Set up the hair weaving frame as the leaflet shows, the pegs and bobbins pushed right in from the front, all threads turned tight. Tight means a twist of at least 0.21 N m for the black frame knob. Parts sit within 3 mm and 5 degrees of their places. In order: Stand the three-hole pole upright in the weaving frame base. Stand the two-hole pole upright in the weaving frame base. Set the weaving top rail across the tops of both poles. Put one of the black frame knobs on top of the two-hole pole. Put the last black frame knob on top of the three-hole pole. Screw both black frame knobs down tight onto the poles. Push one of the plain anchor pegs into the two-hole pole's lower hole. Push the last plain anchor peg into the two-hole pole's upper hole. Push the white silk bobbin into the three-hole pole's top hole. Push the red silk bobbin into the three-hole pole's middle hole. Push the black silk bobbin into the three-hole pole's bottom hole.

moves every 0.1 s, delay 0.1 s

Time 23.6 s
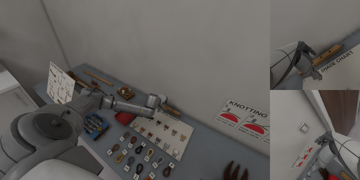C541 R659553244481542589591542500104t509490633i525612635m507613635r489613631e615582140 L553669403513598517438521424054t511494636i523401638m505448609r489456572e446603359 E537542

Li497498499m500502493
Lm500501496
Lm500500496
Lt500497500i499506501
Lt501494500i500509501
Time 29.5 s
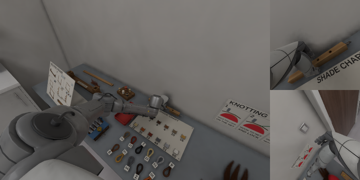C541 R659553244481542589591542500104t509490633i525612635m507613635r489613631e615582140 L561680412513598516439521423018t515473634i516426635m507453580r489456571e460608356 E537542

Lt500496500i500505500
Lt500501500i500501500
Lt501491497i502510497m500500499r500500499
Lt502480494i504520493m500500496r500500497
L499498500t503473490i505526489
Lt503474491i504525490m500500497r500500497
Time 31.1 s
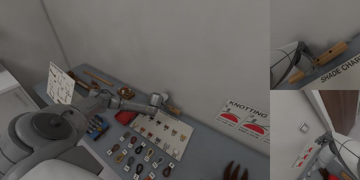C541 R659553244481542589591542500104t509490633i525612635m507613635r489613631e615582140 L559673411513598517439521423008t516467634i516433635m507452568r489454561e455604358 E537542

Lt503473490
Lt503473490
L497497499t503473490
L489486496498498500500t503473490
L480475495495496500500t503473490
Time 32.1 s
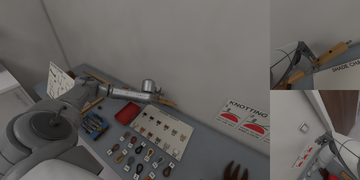C541 R659553244481542589591542500104t509490633i525612635m507613635r489613631e615582140 L544658413512599499452505412009t516467634i516433635m507451567r489454560e440588366 E537542

L446472521478491485500t503473490e460465499
L445474521482491482500t503473490i505524490e459469494
L445475520486490480500t503473490e460474490
L444477519491489477500t503473490e459479485
L444480518495488476500t503473490
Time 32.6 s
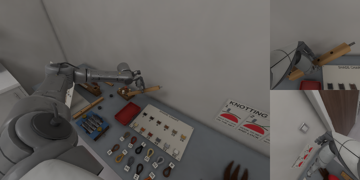C541 R659553244481542589591542500104t509490633i525612635m507613635r489613631e615582140 L514643424542584466468479408008t516467634i521433635m507451567r489454560e417571364 E537542

L445482517499487476500t504473490i499524490
L446484515502486477500t504473490
L448486512504485479500
L450488510506484481500
L451490508509481483500
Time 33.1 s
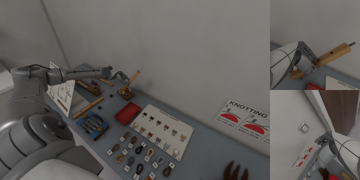C541 R660553244481542589591542500104t509490633i525612635m507613635r489613631e615582140 L490633433578559478482487402009t516467634i519433635m507451567r489454560e396569351 E537542

L451491506511479486500
L453492504512478488500
L456493502512477489500
L458494502511476490500e487511478
L460495503509475490500e491512482
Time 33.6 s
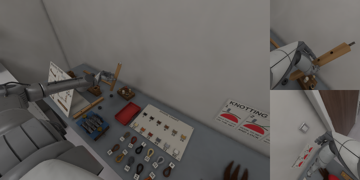C541 R660553244481542589591542500104t509490633i525612635m507613635r489613631e616582140 L464627440591536519518507402009t516467634i519433635m507451567r489454560e382577334 E537542

L462496504507474489500e495511488
L463496505505474488500e499511493
L465497506504475488500
L465498507503475488500
L465500509502477489500t507473489
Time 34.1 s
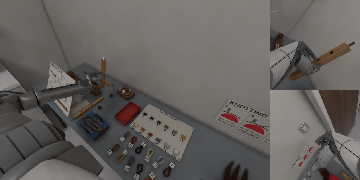C541 R660553244481542589591542500104t509490633i525612635m507613635r489613631e616582141 L439624445573512567567510426009t516467634i519433635m507451567r489454560e379582327 E537542

L468503510501481490500
L475505509501488493500t507473489
L484505507501494496500t507473489
L492504504t507473490
L497501501t507473490
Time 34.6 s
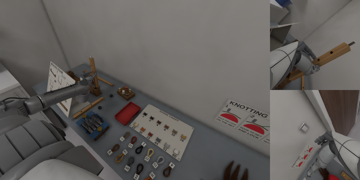C541 R660553244481542589591542500104t509490633i525612635m507613635r489613631e616582140 L423625451552502586586501448008t516467634i519433635m507451567r489454560e382589327 E537542

Lt507473489
L500499499t508473489
Lt508473489
Lt508473489
Lt508473490
Lt508473490
Lt508473489
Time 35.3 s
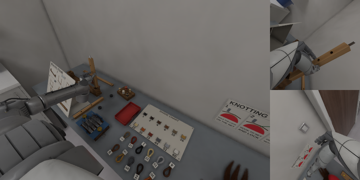C541 R660553244481542589591542500104t509490633i525612635m507613635r489613631e616582140 L421626452551502586586500449008t516467634i519433635m507451567r489454560e383590327 E537542

Lt508473489
L500498499t509473489
L501498498t509473489
Lt509473489
Lt509473489
Lt509473489
Lt509473489
L498500501500500499500t509473489
L495503503499500498500t510473489
L493505504499500498500t510473489
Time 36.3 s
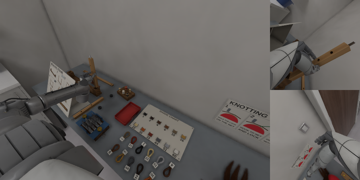C541 R660553244481542589591542500104t509490633i525612635m507613635r489613631e616582140 L421626452551502586586499449008t516466633i519433635m507451567r489454560e383590327 E537542

L493505504499500498500t510473489
L492505504499500498500t510473489
L492505503499500498500t510473489
L493505503499499498500t510473489
L494504503499500498500t510473489
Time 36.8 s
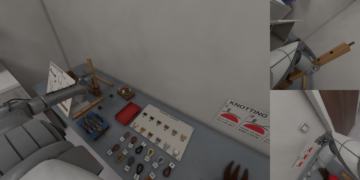C541 R660553244481542589591542500104t509490633i525612635m507613635r489613631e616582140 L417630455551501586586495449008t516466633i519433635m507451567r489454560e384592327 E537542

L495503503499500498500t511473489
L497501501t511473489
L498500500t511473489
Lt511473489
Lt511473489
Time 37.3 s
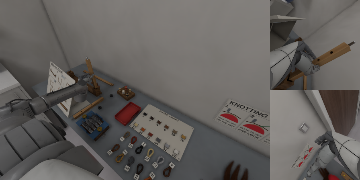C541 R660553244481542589591542500104t509490633i525612635m507613635r489613631e616582140 L415632457551501586586492449008t516466633i519433635m507451567r489454560e385593328 E537542

Lt511473489
Lt512473489
Lt512473489
Lt512473489
L500499498t512473489
L500500497t512473489
L500502496t512473489
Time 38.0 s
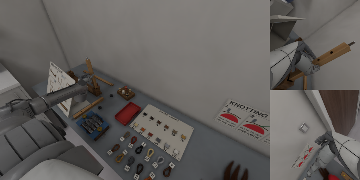C541 R660553244481542589591542500104t509490633i525612635m507613635r489613631e616582140 L415632457551501586586492449008t516466633i519433635m507451567r489454560e385593328 E537542

L500503497t512473489
L500507499t513473489
L500512499t513473489
L500516499t513473489i502524490
L499519499t513473489
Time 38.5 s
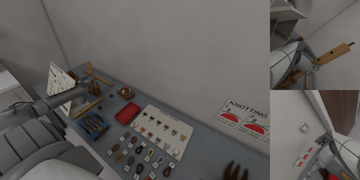C541 R660553244481542589591542500104t509490633i525612635m507613635r489613631e616582140 L415637456551501586586492449008t516466633i519433635m507451567r489454560e386596327 E537542

L500520499t513473489
L500518499t513473489
L500513499t513473489
L500507498t513473489
Lt513473489
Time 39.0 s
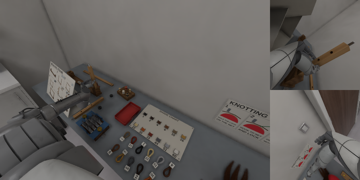C541 R660553244481542589591542500104t509490633i525612635m507613635r489613631e615582140 L415646456551501586586493449008t516466633i518432635m507451567r489454560e392604327 E537542

Lt513473489
Lt513473489
Lt513473489
Lt514473489
L499502499t514473489
Lt514473489
Lt508486496i501513496
Lt500499500i500501500
Lt500501500i500499500
hold
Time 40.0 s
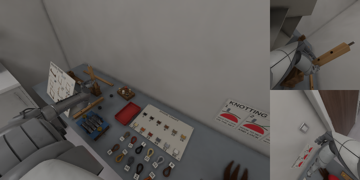C541 R660553244481542589591542500104t509490633i525612635m507613635r489613631e615582141 L415646456551501586586493450009t516467634i518431635m507451567r489454560e392604327 E537542

L498500497t500500499i500500499
L495499491t500501500i500499500
L492498484t499504500i500495500m500500501r500500501e488493491
L490498479t498509500i499490500m500501506r500502505
L497498476499502499500i499493500m500502508r500503507
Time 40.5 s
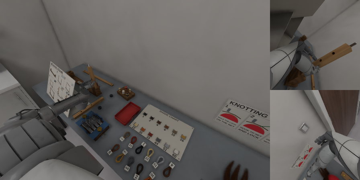C541 R660553244481542589591542500104t509490633i525612635m507613635r489613631e615582140 L413647452551501586586492450014t515470634i518428635m507451568r489454560e389603324 E537542

L511497476496506498500i499497500m500502508r500502507
L522497475494511498500m500500506r500500505
L528496473492517497500t500500501m500499504r500500504
L531495469490522495500
L532492465489525495500
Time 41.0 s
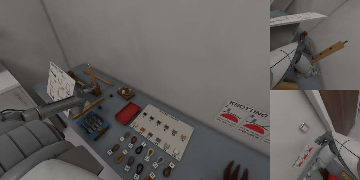C541 R660553244481542589591542500104t509490633i525612635m507613635r489613631e616582141 L420646439563507577577484438024t514478634i517421635m507453579r489456570e379594318 E537542

L527490464490526495500m500500501
L518487465491526495500
L507486472493523497500
L498489482494517500500
L494493491495511502500
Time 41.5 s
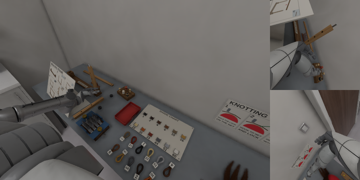C541 R660553244481542589591542500104t509490633i525612635m507613635r489613631e616582141 L433641420590511541542466416024t514477634i517421635m507453580r489457571e369584308 E537542

hold
L499499499
hold
hold
hold
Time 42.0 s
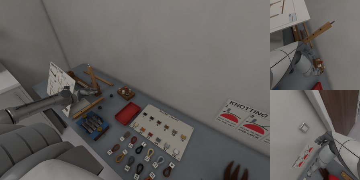C541 R660553244481542589591542500104t509490633i525612635m507613635r489613631e616582141 L432639417594515532535463414024t514477634i517421635m507453580r489457571e369584305 E537542

Lt500501500i500498501m500500501
Lt499508501i501490502m499499512
Lt497519501i504482502m498486536
Lt496527499i505473499m499455550
Lt496524498i506481499m501440539
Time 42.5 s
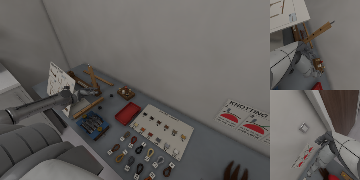C541 R660553244481542589591542500104t509490633i525612635m507613635r489613631e616582141 L432639417594515532535463414048t512491636i519406638m505446608r489457571e369585305 E537542

Li505487497m502453516
Lm501476502
Li502496499
hold
L501498498498503501500t501494500i501499499m500504499
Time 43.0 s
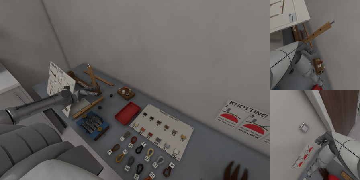C541 R660553244481542589591542500104t509490633i525612635m507613635r489613631e616582141 L432639417594515532535463414104t509510633i525390636m507388636r489457571e369585305 E537542

L503496497494507505500t501491501i500505500m500508500
L506495497489510508500t502489501i500509500m500510500
L508496496486512510500t502490500i500509500m500510500
L509498496484514512500t502490500i500510500m500511500
L509498496484515513500t502490500i500510500m500511500
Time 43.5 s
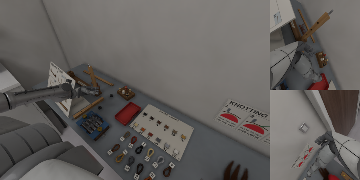C541 R660553244481542589591542500104t509490633i525612635m507613635r489613631e616582141 L435639415594530512526452416079t511496634i526400636m507401635r489457571e368569314 E537542

L508498496483514515500t502490500i500510500m500511500
L508498496483513517500t502490500i500510500m500510500
L506497496485510520500t502490500i500511500m500510500
L504497496486507524500t501491500i500511500m500511500
L501498493490502526500t500497500i500505500m500505500
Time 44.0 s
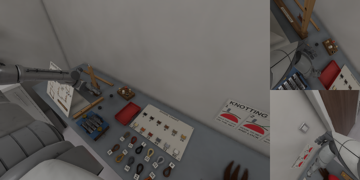C541 R660553244481542589591542499104t509490633i525612635m507613635r489613631e616582140 L439640412579557479527436428046t514480634i526417636m507418636r489457571e377548332 E537542

L498501489496498526500t500498500i500505500m500504500
L493507486501495524500t500497500
L487515485506493522500t500495499i500504499m500504499
L479524488509492521500t500500501i500501500m500501500
L470531492512492522500t500499500i500501500m500501500
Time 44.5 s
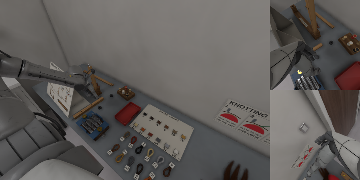C541 R660553244481542589591542500104t509490633i525612635m507613635r489613631e615582141 L433646406547587483558455432033t515474634i526425635m506425635r489457571e382538337 E537542

L464531498514493522500i500499500m500499500
L462528503515495520500t500499500m500499500
L465526506515497517500
L472525506512498513500
L481524505508498509500
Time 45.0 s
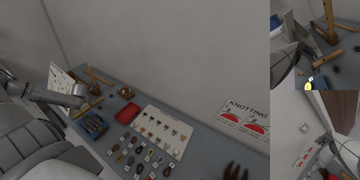C541 R660553244481542589591542500104t509490633i525612635m507613635r489613631e616582141 L413661408514598511574497433034t514475634i526424635m507424635r489457571e378556333 E537542

L490522504505499505500
L495517503
L498509502501499501500
L499503500
hold
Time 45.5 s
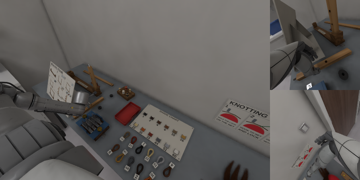C541 R660553244481542589591542500104t509490633i525612635m507613635r489613631e616582141 L409670411507598517575506434034t514475634i526424635m507424635r489457571e378570331 E537542

hold
hold
L500508501501501500500
L500516503
L500520504
L501518504
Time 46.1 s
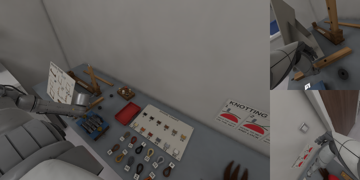C541 R660553244481542589591542500104t509490633i525612635m507613635r489613631e616582141 L409674412507598517574507434034t514475634i526424635m507424635r489457571e379574331 E537542

L501515502
L500510501
L500505500
hold
hold
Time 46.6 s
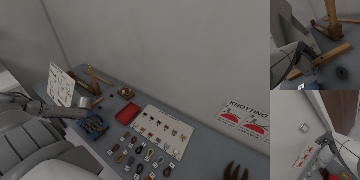C541 R660553244481542589591542500104t509490633i525612635m507613635r489613631e616582141 L409681413507598518574507434034t514474634i526424635m507424635r489457571e381582330 E537542

hold
hold
Lt500501500
L499500500
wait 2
L499501500t500498500i500501500m500502500
Lt501494500i500504500m500505500
Lt502491500i500508500m500508500
Lt501494500i500510500m500505500
L499500500t501495500i500504500m500505500
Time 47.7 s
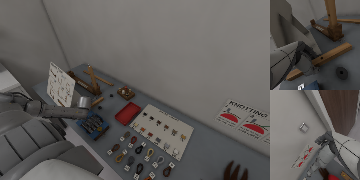C541 R660553244481542589591542500104t509490633i525612635m507613635r489613631e615582141 L409681414507598518574507434029t515472634i526426635m506428635r489457571e381582330 E537542

Lt500498500i500499500m500501500
Lt501488497i499503499m500505498r500500499
Lt502477492i498509497m500509496r500500497
Lt503471489i498513496m499513494
Lt503473490r500500497
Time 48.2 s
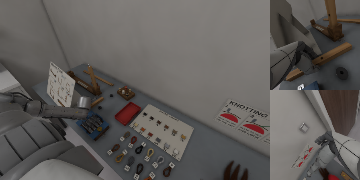C541 R660553244481542589591542500104t509490633i525612635m507613635r489613631e616582141 L409681413507598518574507434019t516466634i525431635m507432635r489457569e381582330 E537542

Lt503473490i498514495m499515494r500500497
Lt502473490m500514494r500500497
L500498500t502473490r500500497
L500491499t502473490r500499497
L500482499t502473490r500499497e496483503
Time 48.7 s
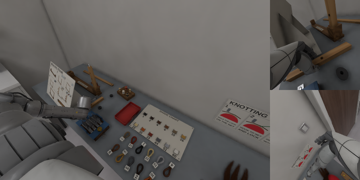C541 R660553244481542589591542500104t509490633i525612635m507613635r489613631e616582141 L409681413507598518574507434018t516467634i525432635m507432635r489457564e381582330 E537542

L500474499501500500500t502473490r500499497e495476505
L502471499502501501500t502473490r500499498
L508472496505504502500t502473490
L514474494509507503500t502473490r499498499
L523475491514510506500t502473490
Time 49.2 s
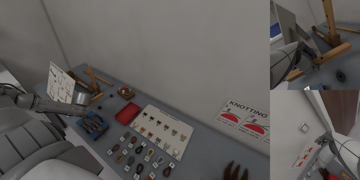C541 R660553244481542589591542500104t509490633i525612635m507613635r489613631e616582140 L411667413505597523572513431018t516467634i525432635m507432635r489455561e378571331 E537542

L530474488519511508500t502473490
L534468486522505508500t502473489
L535460487523496507500t502473489e507526499
L528452490517486501500t502473490i499513496
L518447493509481493500t501473490
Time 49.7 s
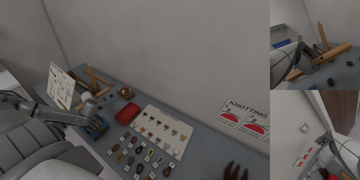C541 R660553244481542589591542499104t509490633i525612635m507613635r489613631e616582141 L427649408495583556564545438018t516466634i525432635m507432635r488453560e378577328 E537542

L504446497500482486500t501473490e498486504
L493447500493486481500t501473490e489463500
L486446504492493483500t501473490e484454492
L482446508496499488500t501473490e482463482
L476449509506504496500t501473490e481478472
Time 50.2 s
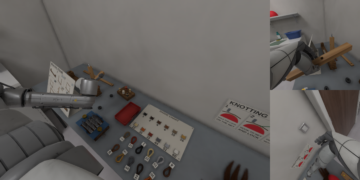C541 R660553244481542589591542500104t509490633i525612635m507613635r489613631e615582141 L426620408504586551586522455018t516467634i526432635m507432635r488453560e374567327 E537542

L471456507516506502500t501473490e481492465
L470465505523505506500t501473490e483510462
L471475503526505508500t501473490e489529462
L477483501523504507500t501473490e493529468
L483490500517502506500t501473490e497526476
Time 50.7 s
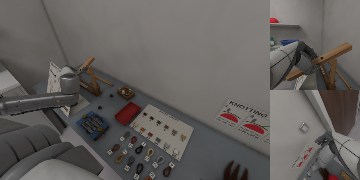C541 R660553244481542589591542500104t509490633i525612635m507613635r489613631e616582141 L412600413506566575580542457018t516467634i526432635m507432635r488453560e365566309 E536542

L491495500509501503500t501473490e500520486
Lt501473490e501510495
L500499499t501473490
L500499499501500500500t501473490
Lt501473490
